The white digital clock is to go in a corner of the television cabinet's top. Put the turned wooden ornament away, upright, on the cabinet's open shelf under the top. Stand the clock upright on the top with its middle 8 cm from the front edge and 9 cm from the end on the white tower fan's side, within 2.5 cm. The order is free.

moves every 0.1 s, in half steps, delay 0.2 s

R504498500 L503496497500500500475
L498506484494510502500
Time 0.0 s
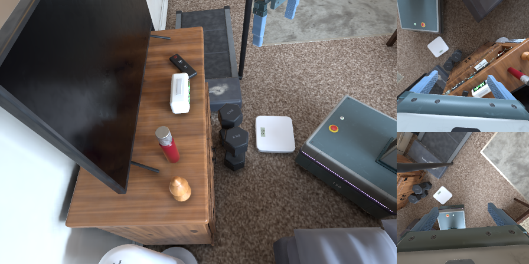C559 R608581561500600500570500572110e669558502 L535588367500600500430500428110e571507288

L487522460484524504500
R502498499 L474542433472540506500
L463558411461554509500
L456568397454562509500
L452572392450566511500
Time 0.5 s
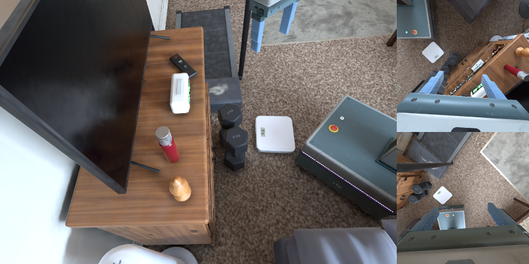C559 R608581561500600500570500572110e669558502 L531592361497600491421492439085e574513288

L449572391450568511500
L449572391449568511500
L447572392449570511500
L445572392449570511500
L446570394449570511500
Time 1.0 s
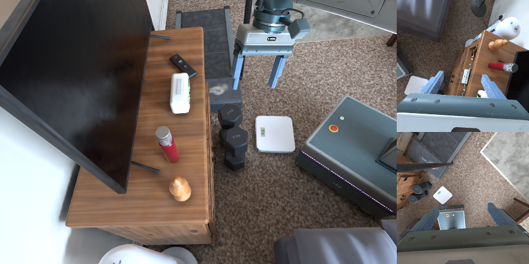C559 R608581561500600500570500572110e669557502 L521607340480591465404474486085e583533288

L445570397449570513500
L444568400451570512500
L445568401451570512500
L440566405450570515500
L434566412451570517500
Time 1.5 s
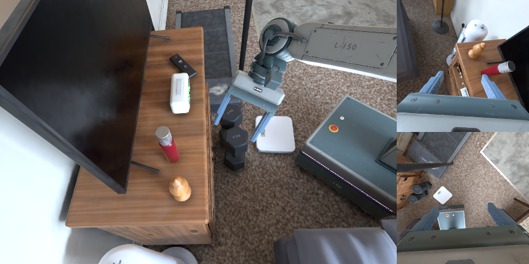C559 R608581561500600500570500572110e669557502 L509622319453574452413471541085e594545287

L424562425450570515500
L415558436451570512500
L417552451454564509500
L424544465459554505500
L447532480471538503500
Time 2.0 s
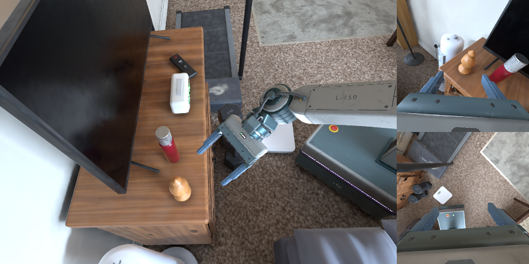C559 R608581561500600500570500572110e669557502 L493635303425553460446486583085e602555291

L470516490483524500500
hold
hold
hold
hold
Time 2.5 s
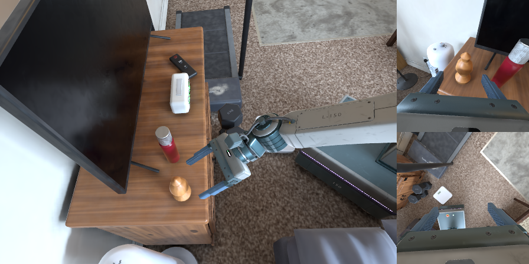C559 R608581561500600500570500572110e669557502 L484641299417546469465500594085e601561298

hold
hold
L503494501
L503492501
hold
hold
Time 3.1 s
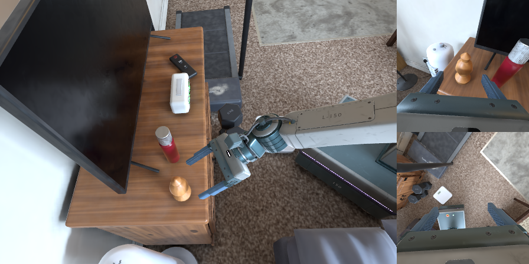C559 R608581561500600500570500572110e669557502 L484641299417546469465500594085e601561298

hold
L502496499499500503500
L492500497497498508500
L481506495494498513500
L469510491494498517500
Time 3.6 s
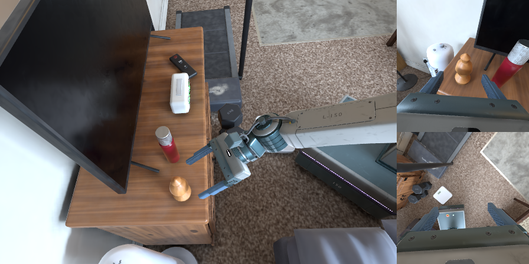C559 R608581561500600500570500572110e669557502 L484640299416545469465500594085e601561298

L462514491493500520500
L457516489493500520500
L457516489493500516500
L461514489495500510500
L469512491
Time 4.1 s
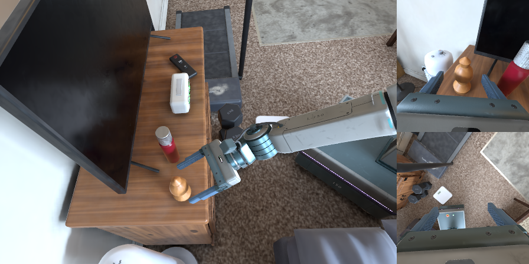C559 R608581561500600500570500572110e669557502 L476643297412533467465500594085e597567309

L479508491
L487502494
hold
hold
hold
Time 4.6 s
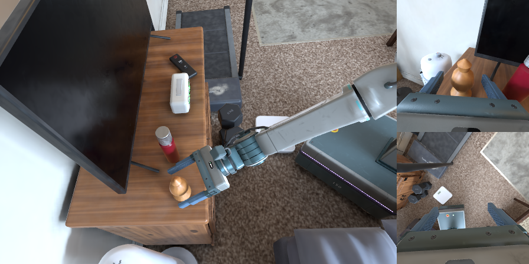C559 R608581561500600500570500572110e669558502 L471646295411530466465500594085e588569322

L504496499500500500460
L502496499500500500460
L502496499500500500460
hold
hold
L504494500500500500460
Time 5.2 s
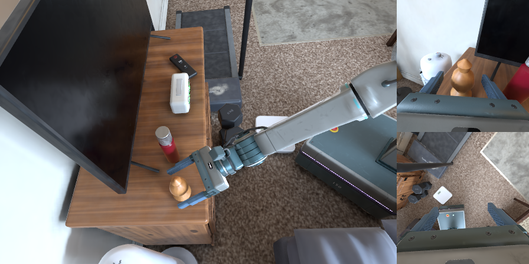C559 R608581561500600500570500572110e669558502 L470646295411530466465500594085e587569323

L504494500500500500490
L504494500500500500490
L503494501500500500490
hold
hold
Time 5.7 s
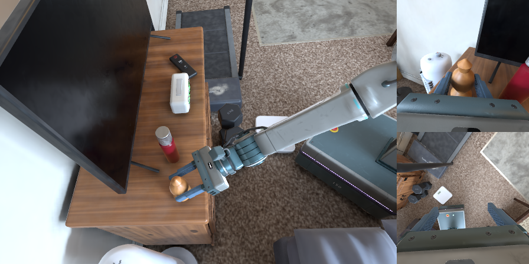C559 R608581561500600500570500572110e669558502 L470646295411530466465500594049e587569323

hold
hold
hold
hold
L506492500
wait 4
L503480501
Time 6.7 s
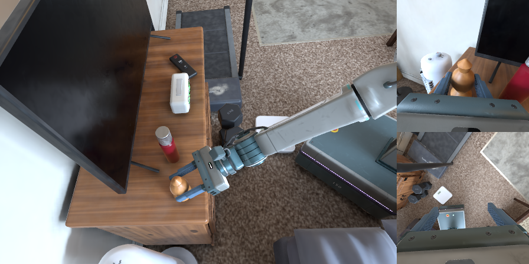C559 R608581561500600500570500572110e669558502 L470646295411531466465500594049e587569322

L505466507
L524456523500502500500
L548456546500504500500
L574464570500506500500
L590472589500506500500
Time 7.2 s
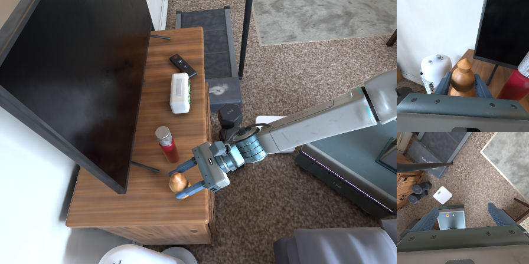C559 R608581561500600500570500572110e669558502 L472642297411530466465500594049e591568316

L597482602500506500500
L597492606500506500500
R503498501 L593508608501506502500
L584522607501506502500
L569532595
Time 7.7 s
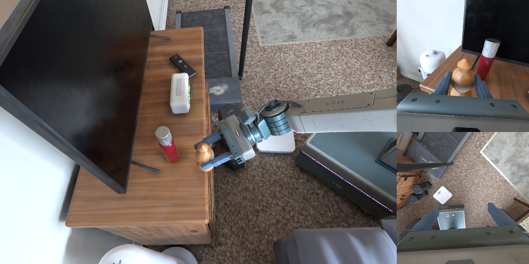C559 R608581561500600500570500572110e669557502 L489638315410531470469501595049e606568303

L552534579500504500500
L531526552
L517514528
hold
hold
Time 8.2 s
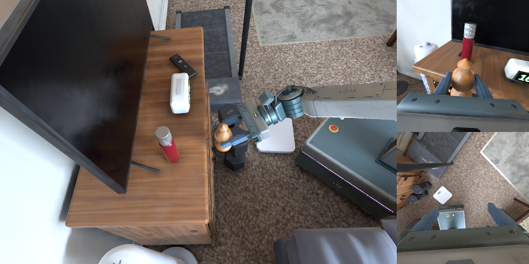C559 R608581561500600500570500572110e669557502 L500644331409531472471500596049e616576309

hold
hold
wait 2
L502498499
hold
hold
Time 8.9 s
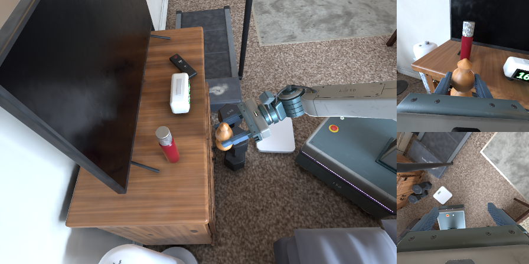C559 R608581561500600500570500572110e669558502 L501645332409531473471500596049e617577310

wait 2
R502500499 L503498501
R502506499e498506501 L503504501e499510503
R502516499e498518501 L502514499e499520503
R504530500e498530501 L502528499e498534501
R504542500e499542503 L502538499e498544501
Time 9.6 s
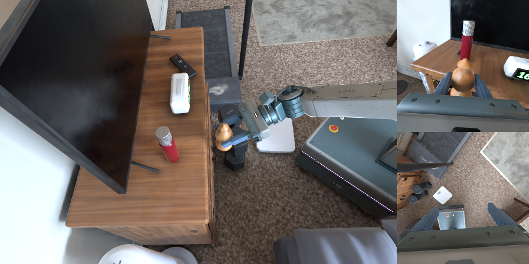C559 R608582561500600500570500572110e669558502 L501646332409531473471500596049e616577310

R504552500e500550500 L502550499e498554505
R503562501e500556500 L503560501e498560511
R502564499e500556500 L503562501e498562511
R502560499e500556500 L503558501e498560507
R504558499e500556500 L502556499e498558505
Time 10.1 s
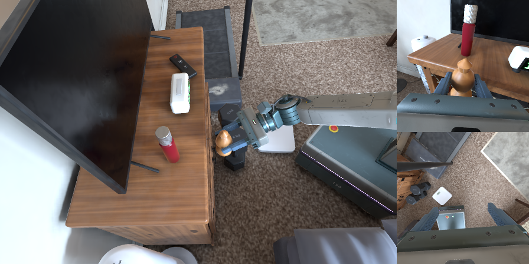C559 R608592561500600500570500572110e669566502 L501656332409531473471500596049e616586311

R504552499e498554501 L502552499e499556503
R504552500e498554501 L502552499e499556503
R504554500e499554503 L503552501e499558503
R503552501e499554503 L503550501e500558500
R503554501e498556501 L503552501e500558500
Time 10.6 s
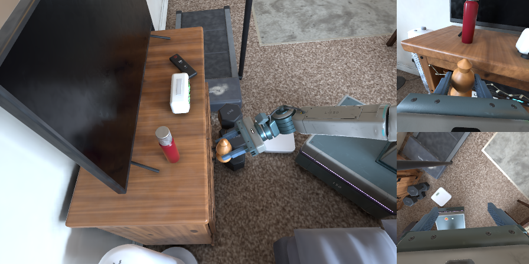C559 R608604561500600500570500572110e669578502 L501668332409531473471500596049e616597311

R502556499e498556501 L504554499e500558500
R504558499e500556500 L504556499e499558503
R504554499e500554500 L502554499e499556503
R504550499e498552501 L502550499e498556501
R503550501e499552503 L502548499e498556501
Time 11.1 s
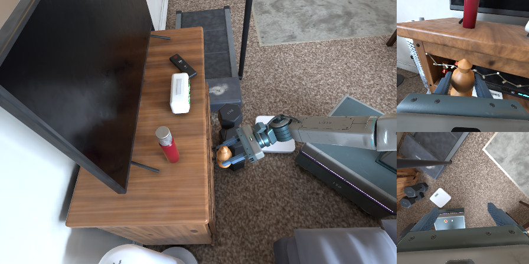C559 R608615561500600500570500572110e669589502 L501680332409531473472500596049e616609311

R503552501e499552503 L502550499e500556500
R503552501e498554501 L503550501e498556501
R502554499e498554501 L503552501e499558503
R502554499e498554501 L503552501e499558503
R502556499e500554500 L502554499e499558503
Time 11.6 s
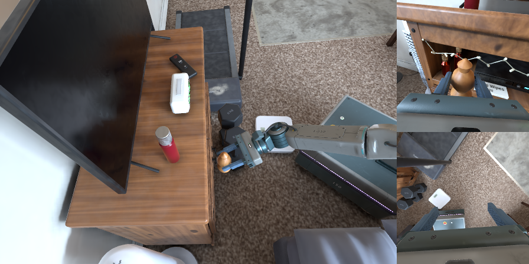C559 R608626561500600500570500572110e669601502 L501690332409531473471500596049e616620311

R504554500e498554501 L502552499e499556503
R504552500e500554500 L502550499e499556503
R504548500e499552503 L503546501e499554498
R502540499e497550503 L503538501e499552492
R502530499e497540503 L502528499e499540492
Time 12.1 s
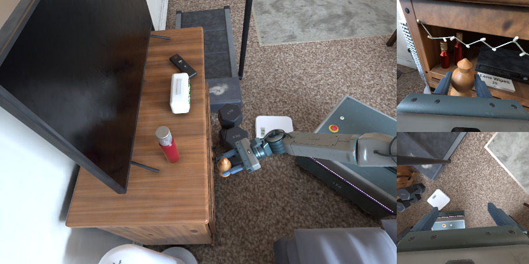C559 R608638561500600500570500572110e669612502 L501702332409531473471500596049e616632311

hold
L500504500
hold
hold
L474498493
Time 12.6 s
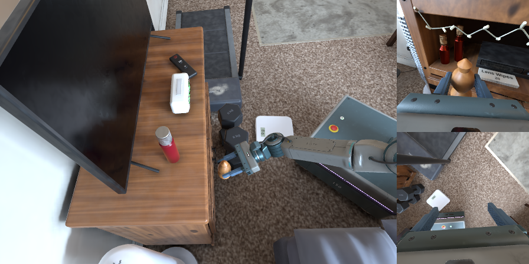C559 R608642561500600500570500572110e669619502 L501707332409531473472500596049e616638310

L447498484
L420498475
L409500471
L405498470
L405496470
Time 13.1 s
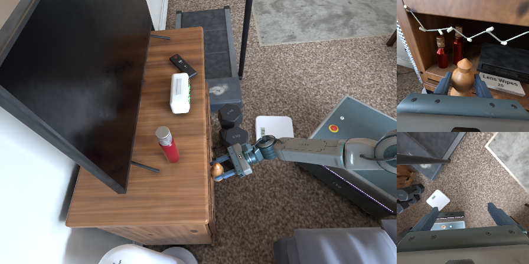C559 R608643561500600500570500572110e669619502 L492707329409531473472500596049e611638313

L417500474503500501500
L432506479
L456512487
L478514493500500500515
L495512498
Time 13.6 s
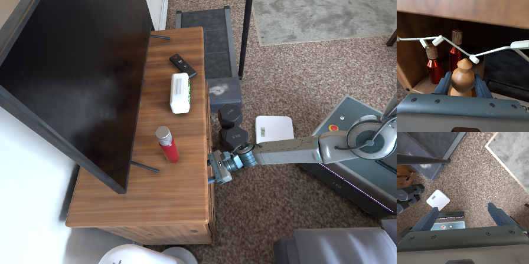C559 R608643561500600500570500572110e669619502 L474708324409530473472499596049e597637322

hold
hold
hold
hold
hold
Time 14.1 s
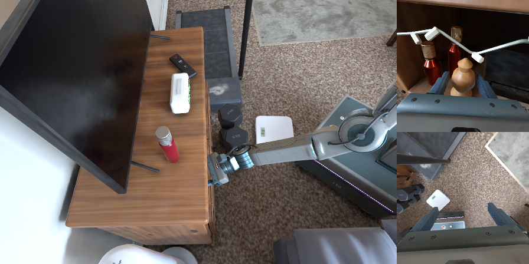C559 R608643561500600500570500572110e669619502 L473710323409531473472500596064e593637327

hold
L531490509500498500500
L565484518
L603478529
L626472533500496500500
L637458533501490497500
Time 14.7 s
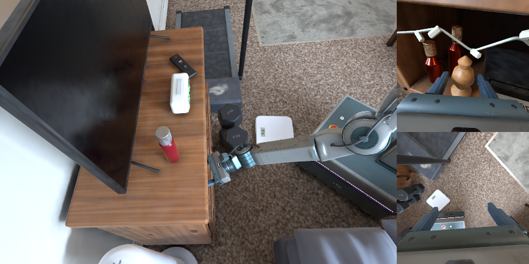C559 R608643561500600500570500572110e669619502 L476710325409531473471500596064e597638324

L634442530503484497540
L612416529504478494540
L586392529506476493540
L554372533506476493540
L532362533506476493540
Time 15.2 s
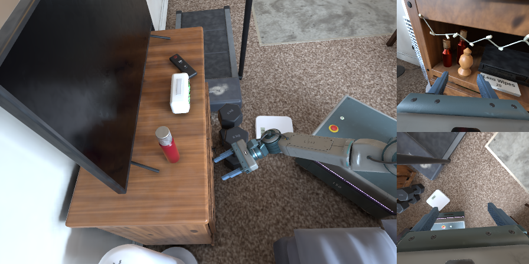C559 R608643561500600500570500572110e669619502 L501701331412533466464499593064e615637307

L516354535506476493524
L511352534506476493500
L509350535506476493500
L509350533504476494500
L509348533504476494500
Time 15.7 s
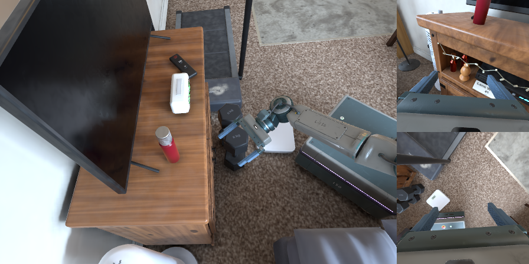C559 R608643561500600500570500572110e669619502 L508675337420539454449497586110e611628298

L506350536502476495500
L496354545503476497500
L480366555504476499500
L457394570507472495500
L434428585510468492500
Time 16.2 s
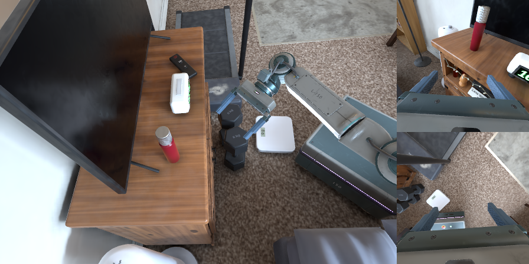C559 R608643561500600500570500572110e669619502 L510646345430544443436497577110e596621299

L417466595511468489500
L406492601509472490500
L401508603506476493500
L399514604504478494500
L399516604505478496500
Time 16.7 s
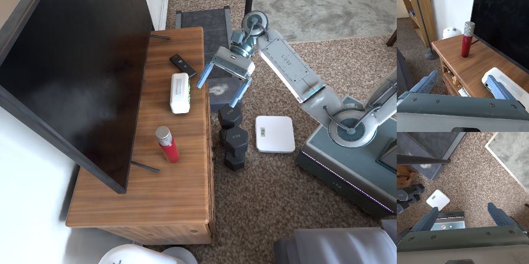C559 R608643561500600500570500572110e669619502 L496633361446551433421497562110e583632333

L402516600505478496500
L413514590505482496500
L430510574502486495500
L456506547
hold
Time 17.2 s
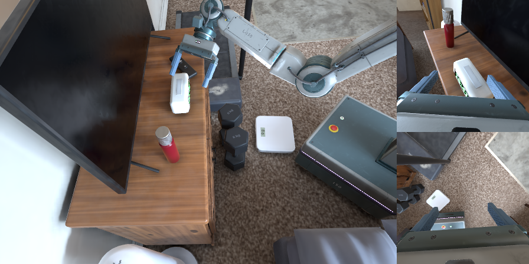C559 R608643561500600500570500572110e669619502 L476637381460556427412499548110e571627371

hold
L500498500501500502500
R502498499
hold
L500510496500498500500
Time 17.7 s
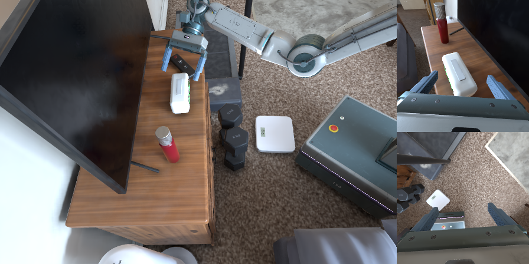C559 R608643561500600500570500572110e669619502 L470638387464557426410500545110e567620380

L497534486500492500500
L496554478501490502500
L494564472503490501500
L492560475503492501500
L494552479
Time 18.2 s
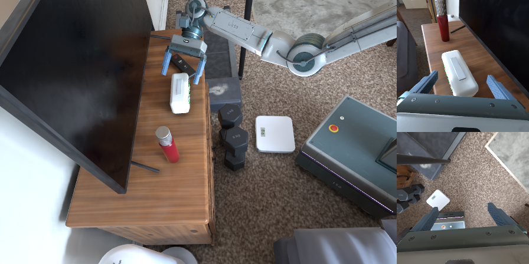C559 R608643561500600500570500572110e669619502 L470642386466557425409500542110e566620381

L496536484
hold
hold
hold
L504496499500500500460
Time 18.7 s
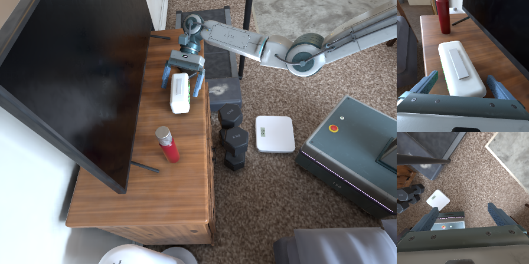C559 R608643561500600500570500572110e669619502 L468653382468558425408500538110e566619380

L502496499500500500460
L502496499500500500460
L502496499
hold
L504496499500500500460
L502496499500500500490
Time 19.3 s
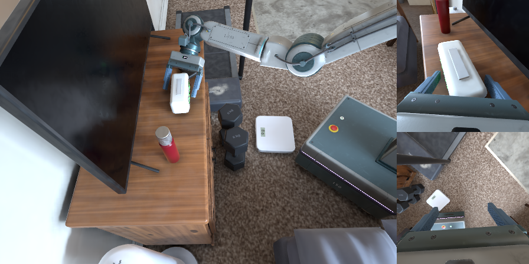C559 R608643561500600500570500572110e669619502 L468653381468558425408500538088e566619380

L502498499500500500460
L502496499500500500460
L502496499500500500460
L502496499500500500460
L502496499500500500460
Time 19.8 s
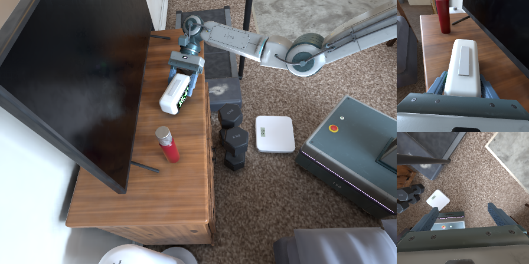C559 R608643561500600500570500572110e669619502 L468653381469558425408500538068e566619380

L504496499500500500490
L504496499500500500490
L504496499500500500490
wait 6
L504496499
hold
hold
L515472488498500501500
L525450477
L539444461
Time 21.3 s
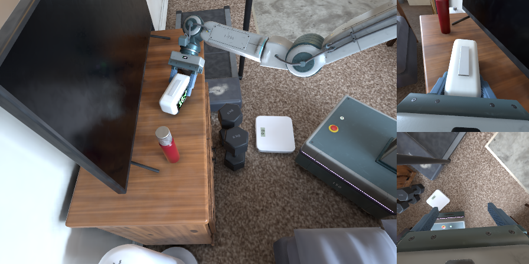C559 R608643561500600500570500572110e669619502 L468653381468558425408500539058e566619380

L545456457
L538474464
hold
hold
L506494498
